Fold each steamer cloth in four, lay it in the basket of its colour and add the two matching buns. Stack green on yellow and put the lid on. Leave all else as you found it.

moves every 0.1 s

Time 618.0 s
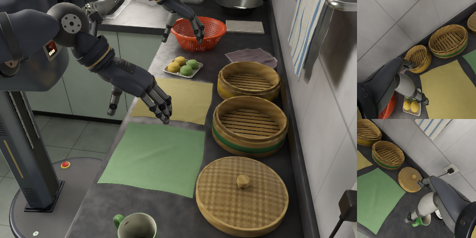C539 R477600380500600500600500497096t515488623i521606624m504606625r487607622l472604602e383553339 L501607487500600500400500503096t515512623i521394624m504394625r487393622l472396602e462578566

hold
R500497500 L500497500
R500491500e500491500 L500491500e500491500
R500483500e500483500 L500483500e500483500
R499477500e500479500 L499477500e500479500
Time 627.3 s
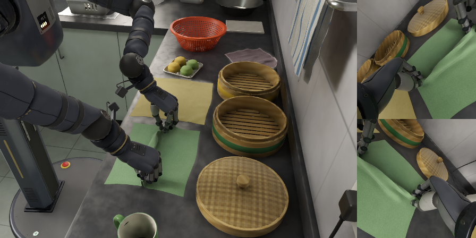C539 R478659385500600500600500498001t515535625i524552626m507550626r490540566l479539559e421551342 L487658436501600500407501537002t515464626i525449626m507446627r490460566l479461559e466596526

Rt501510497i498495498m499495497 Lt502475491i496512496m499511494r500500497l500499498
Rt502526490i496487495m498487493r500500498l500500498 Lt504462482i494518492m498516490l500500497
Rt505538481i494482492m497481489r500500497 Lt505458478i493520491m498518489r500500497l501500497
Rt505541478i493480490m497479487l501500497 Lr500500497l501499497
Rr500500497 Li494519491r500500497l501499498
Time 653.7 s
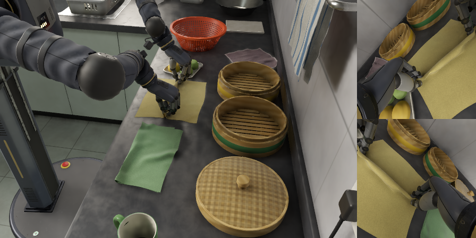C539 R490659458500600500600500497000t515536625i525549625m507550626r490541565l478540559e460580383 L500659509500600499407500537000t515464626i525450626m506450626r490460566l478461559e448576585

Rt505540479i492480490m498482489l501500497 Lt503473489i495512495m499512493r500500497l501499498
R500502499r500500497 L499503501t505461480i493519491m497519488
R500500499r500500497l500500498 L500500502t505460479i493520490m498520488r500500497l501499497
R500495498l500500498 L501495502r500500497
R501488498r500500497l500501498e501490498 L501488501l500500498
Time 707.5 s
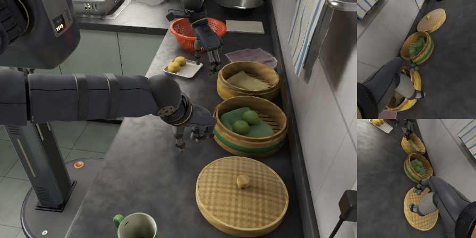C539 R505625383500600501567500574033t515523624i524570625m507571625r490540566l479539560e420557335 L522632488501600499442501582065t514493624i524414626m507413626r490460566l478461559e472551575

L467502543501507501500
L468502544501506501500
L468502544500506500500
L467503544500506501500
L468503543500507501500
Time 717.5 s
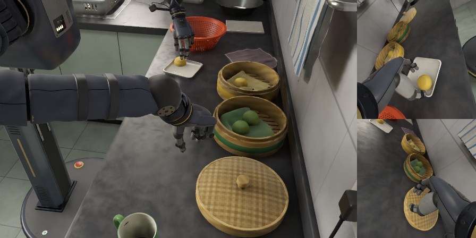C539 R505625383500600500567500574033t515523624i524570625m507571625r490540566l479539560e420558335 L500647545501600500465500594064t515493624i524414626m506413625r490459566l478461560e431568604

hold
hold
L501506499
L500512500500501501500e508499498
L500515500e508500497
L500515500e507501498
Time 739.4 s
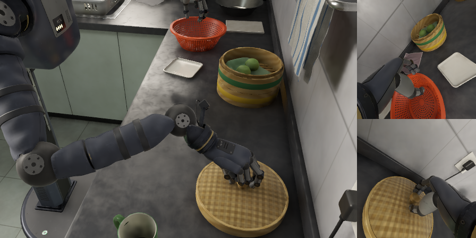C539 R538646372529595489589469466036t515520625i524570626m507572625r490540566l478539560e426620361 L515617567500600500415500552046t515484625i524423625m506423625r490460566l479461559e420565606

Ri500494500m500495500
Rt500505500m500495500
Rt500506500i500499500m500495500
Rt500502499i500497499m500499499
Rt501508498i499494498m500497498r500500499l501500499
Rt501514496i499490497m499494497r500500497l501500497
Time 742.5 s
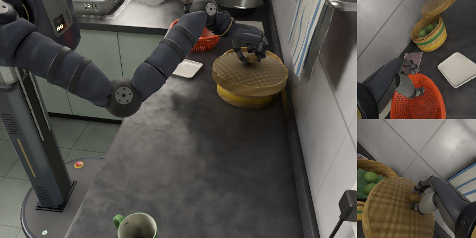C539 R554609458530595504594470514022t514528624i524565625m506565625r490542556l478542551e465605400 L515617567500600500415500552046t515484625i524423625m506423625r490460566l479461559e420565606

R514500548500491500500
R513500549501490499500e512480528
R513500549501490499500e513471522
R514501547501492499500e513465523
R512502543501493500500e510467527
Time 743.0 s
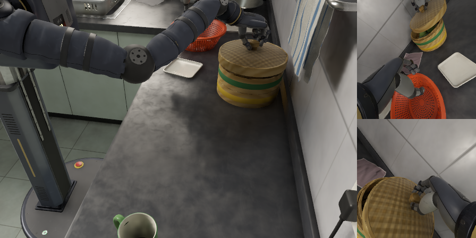C539 R562610488529595510590470531022t514528624i524565625m506565625r490542556l478542551e472591416 L515617567500600500415500552046t515484625i524423625m506423625r490460566l479461559e420565606

R508504533e506474524
R505505521e502484517
R503502508e501493508
R501500501
R500499499500499499500
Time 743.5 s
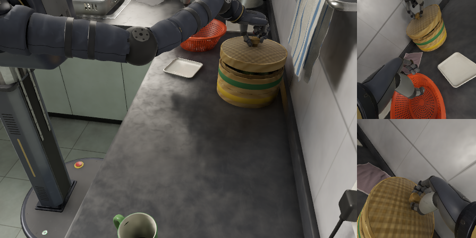C539 R564611496528595511589470533022t514528624i524565625m506565625r490542556l478542551e473583424 L515617567500600500415500552046t515484625i524423625m506423625r490460566l479461559e420566606

hold
R499500499500500500500
hold
R500501499
R500505500
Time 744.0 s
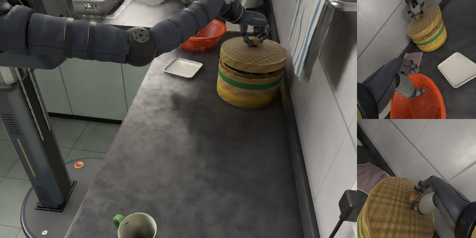C539 R564611495529595511589469533022t514528624i524565625m506565625r490542556l478542551e473583424 L515617567500600500415500552046t515484625i524423625m506423625r490460566l479461559e420566606

R499509500e500500498
R499509500e501498497
R500507499e501498498
R499508499e501500499
R499507500e500500499
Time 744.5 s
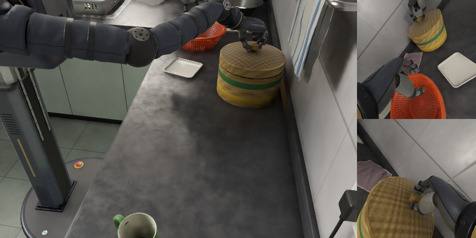C539 R564617495529595511589469533022t514527624i524565625m506565625r490542556l478542551e473583423 L515617567500600500415500552046t515484625i524423625m506423625r490460566l479461559e420565606

R500504500t503517496i497489497m501494498r500501500e500500500
Re500499500
hold
hold
Rt502511497i499492498m500496498
R500501499t500503500i500498500m500499500e502496499
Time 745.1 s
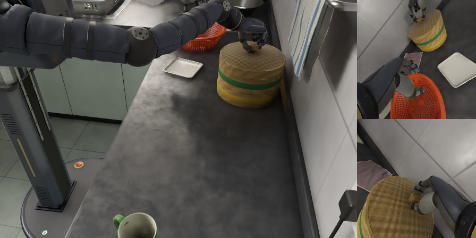C539 R564617496529595511589469533023t514528624i523566626m507565625r490543556l478542551e474583423 L515617567500600500415500552046t515484625i524423625m506423625r490460566l479461559e420565606

Rt500499500i500501500m500501500e502494498
R500500500t500497500i500502500m500502500
Rt500496500i499503500m500503500e501495499
R499499500t500494500i500505500m500505500r500499501l500500501
R498492499t500484500i500513500m500513500r500498503l500499503e502489494
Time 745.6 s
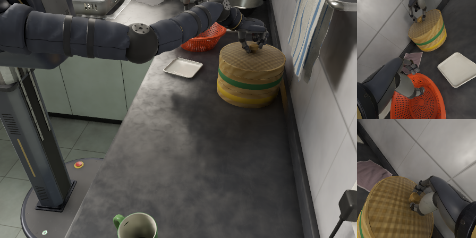C539 R564617495529595511589469533029t515525624i523570626m507569625r490543556l478542551e474580422 L515617567500600500415500552046t515484625i524423625m506423625r490460566l479461559e420565606

R494484497t501474499i500519499m500520500r500497505l501497504e505482490
R486480492t500481500i500516500r500498506l500499504e504482478
R476482488t500491500r500500504l500499503e502488468
R466489483i500503500r500500504l500500502e500494461
R458495479t500502500r500500502
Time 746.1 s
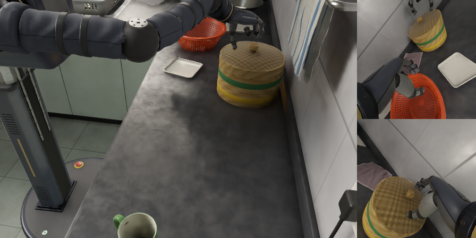C539 R553609491529595511589469533071t515503624i524589626m507589625r490541563l478539556e476573408 L515617567500600500415500552046t515484625i524423625m506423625r490460566l479461559e420565606

R454498477r500500502l501500502
R453499478r500500502
R454499478
R454499478l500500502
R454499478
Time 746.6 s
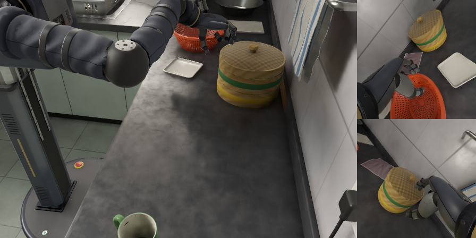C539 R528608478529595511589469533070t515504624i523589626m507589625r490540566l479539558e471576386 L515617567500600500415500552046t515484625i524423625m506423625r490460566l479461559e420565606

R457499479
R466499484
R476499489
R488499495
hold
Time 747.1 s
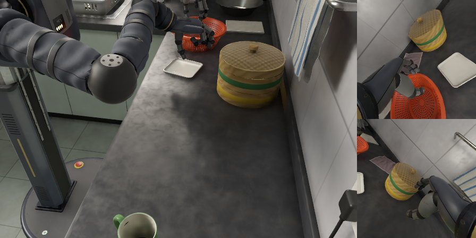C539 R512607471529595511589469533070t515504624i523589626m507589625r490540566l479539559e467577377 L515617567500600500415500552046t515484625i524423625m506423625r490460566l479461559e420565606

R500500500
hold
hold
hold
hold
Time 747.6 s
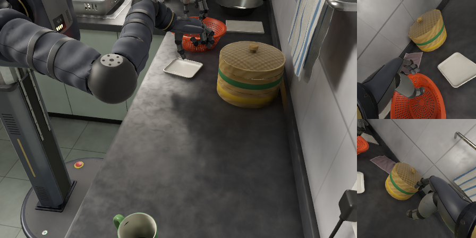C539 R512607471529595511589469533070t515504624i523589626m507589625r490540566l479539559e467577377 L515617567500600500415500552046t515484625i524423625m506423625r490460566l479461559e420565606

hold
hold
hold
hold
hold
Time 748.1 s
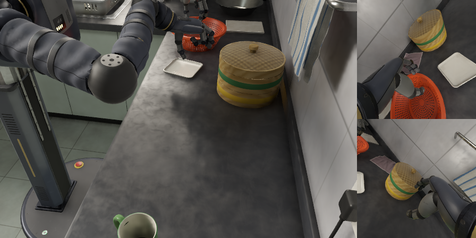C539 R512607471529595511589469533070t515504624i523589626m507589625r490540566l479539559e467577377 L515617567500600500415500552046t515484625i524423625m506423625r490460566l479461559e420565606

done
